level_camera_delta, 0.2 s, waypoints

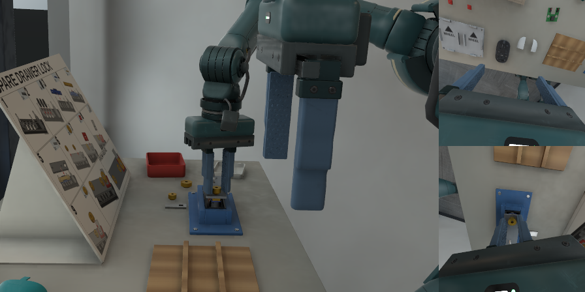R 10 289 848, 0 100 0, -92 0 -39, 22. L 58 107 371, 0 100 0, -7 0 100, 110. Base. Camera 360, 1 25 97, 100 -5 0

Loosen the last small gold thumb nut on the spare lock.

R500500500500551500500 L500500500 B500500500
